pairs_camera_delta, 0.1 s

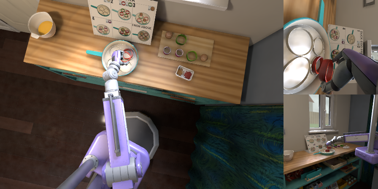R -115 -249 1038, 61 -26 75, -46 -88 7, 39, tips 15 6 122, 15 86 123, 7 33 70, -8 29 65, -17 31 57. Base. Camera 1105, 0 -8 -100

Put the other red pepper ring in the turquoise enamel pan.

position x=-53 y=+14 z=+6 rotation rx=-0.2 ry=-0.3 rz=-0.1 grip=-15 thumb thumb_x=+1 thumb_y=+13 thumb_z=-1 index index_x=+1 index_y=-9 index_z=+1 middle middle_x=+0 middle_y=+0 middle_z=+1 ring ring_x=+0 ring_y=+0 ring_z=-1 little little_x=+1 little_y=-1 little_z=+2
